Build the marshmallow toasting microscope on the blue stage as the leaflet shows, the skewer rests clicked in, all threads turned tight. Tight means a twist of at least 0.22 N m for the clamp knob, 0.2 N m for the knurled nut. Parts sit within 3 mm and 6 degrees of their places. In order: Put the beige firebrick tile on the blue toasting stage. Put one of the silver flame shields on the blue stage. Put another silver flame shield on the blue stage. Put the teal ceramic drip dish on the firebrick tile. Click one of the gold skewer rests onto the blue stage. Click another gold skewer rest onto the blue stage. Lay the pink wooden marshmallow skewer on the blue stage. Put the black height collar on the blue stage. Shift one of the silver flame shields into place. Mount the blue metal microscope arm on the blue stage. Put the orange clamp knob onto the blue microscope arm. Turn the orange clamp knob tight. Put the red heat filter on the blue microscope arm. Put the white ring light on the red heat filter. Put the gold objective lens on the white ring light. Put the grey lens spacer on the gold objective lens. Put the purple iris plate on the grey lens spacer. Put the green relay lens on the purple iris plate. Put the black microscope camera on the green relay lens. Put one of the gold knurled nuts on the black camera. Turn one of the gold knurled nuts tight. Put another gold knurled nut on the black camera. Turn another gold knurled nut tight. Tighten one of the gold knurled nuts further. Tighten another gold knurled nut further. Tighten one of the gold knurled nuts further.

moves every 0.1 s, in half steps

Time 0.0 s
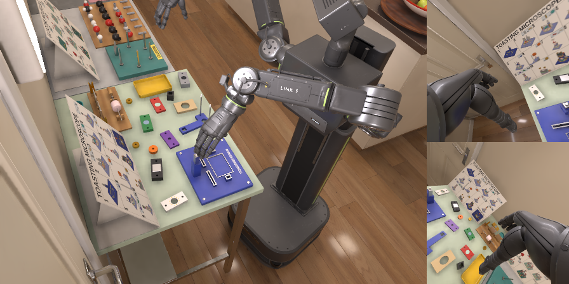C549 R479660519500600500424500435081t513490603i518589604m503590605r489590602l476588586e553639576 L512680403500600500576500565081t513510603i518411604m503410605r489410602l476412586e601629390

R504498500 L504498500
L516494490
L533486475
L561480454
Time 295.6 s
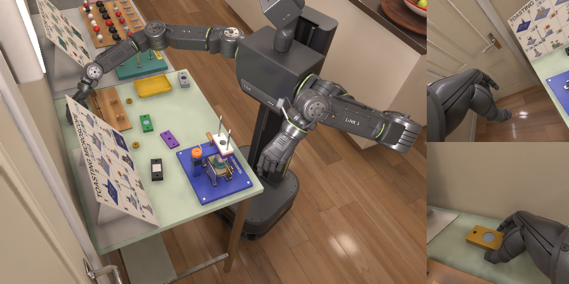C549 R386756489521580444406500465031t513510605i512570606m505537562r492533556l482533550e459704564 L551686390500600500573500569033t513492605i512430605m505463562r491466556l482467550e639668409

Rt500504500i500497500
Rt500504500i500496500
Rt500504500i500495500
Rt500504500i500495500
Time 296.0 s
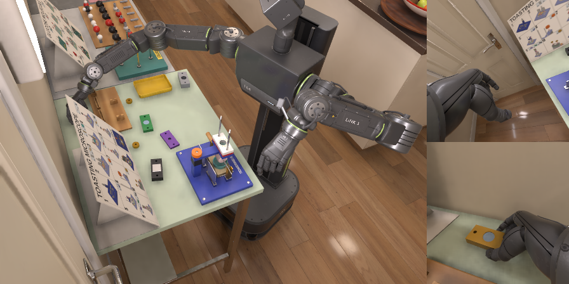C549 R386756489521580444406500465024t512514605i512565606m505536562r492533556l482533550e459704564 L551686390500600500573500569033t513492605i512430605m505463562r491466556l482467550e639668409

Rt500504500i500494500
Rt500503499i500495499
Rt501509498i501490498m500500498r500501498l500500499
Rt501515497i502485497m500500497r500500497l500500498
R502482500t501516497
R502456500t501517497i502484497m500500497r500500498l501500498e502474506
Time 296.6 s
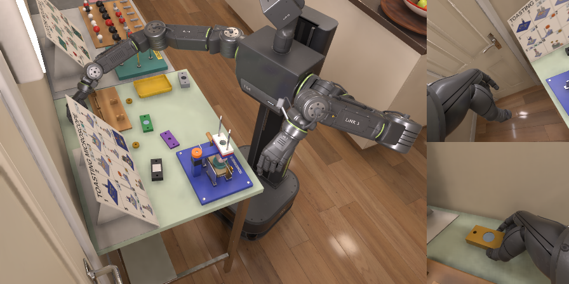C549 R386756489521580444406500465022t512515604i513563605m505536560r492534553l482533548e459704564 L551686390500600500573500569033t513492605i512430605m505463562r491466556l482467550e639668409

R502422502r500500498l501500498
R502396502t502516497m500500497r500500498
R504380502r500500498l500500498
R504374500
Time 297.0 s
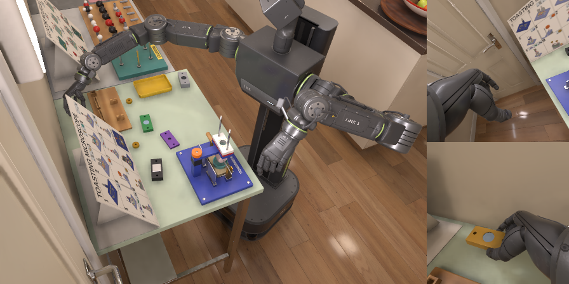C549 R386742489521580444406500465021t512516604i513563606m505537556r492533551l483533546e459698566 L551686390500600500573500569033t513492605i512430605m505463562r491466556l482467550e639668409

R502370500m500500498r500500498l500500498
R504370500e502452498
R514370497
R531374492m500501498r499501499l500501499
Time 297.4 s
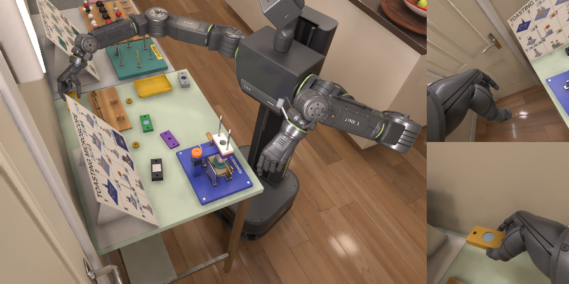C549 R386722489521580444406500465021t513516604i513563606m505537555r492533549l483533544e459690567 L551686390500600500573500569033t513492605i512430605m505463562r491466556l482467550e639668409

R555384483
R580400477498498500500
R602420468
R619440461r500501499l500501499
